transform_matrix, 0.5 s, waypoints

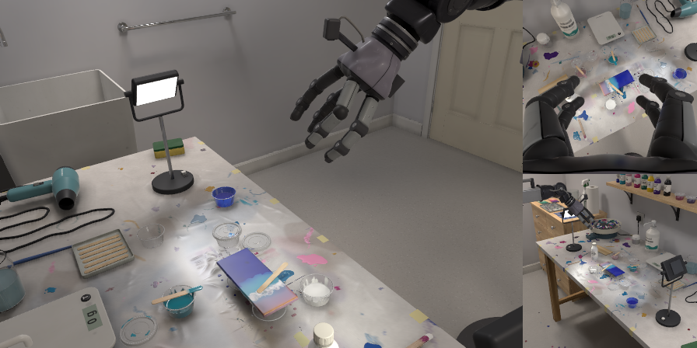R 104 805 327, 27 61 -74, 91 -41 0, 84, tips 18 -51 146, 18 50 147, -18 50 147, -18 -50 147. Camera -353 1153 572, 77 -43 -48, -52 -85 -7
matrix: 0.301 0.914 0.274 0.104 0.678 -0.406 0.612 0.805 0.671 0.001 -0.742 0.327; gripper: 0.084; thumb: 0.018 -0.051 0.146; index: 0.018 0.050 0.147; middle: -0.018 0.050 0.147; ring: -0.018 -0.050 0.147

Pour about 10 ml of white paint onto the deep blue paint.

matrix: 0.301 0.914 0.274 0.104 0.678 -0.407 0.612 0.805 0.671 0.001 -0.742 0.268; gripper: 0.085
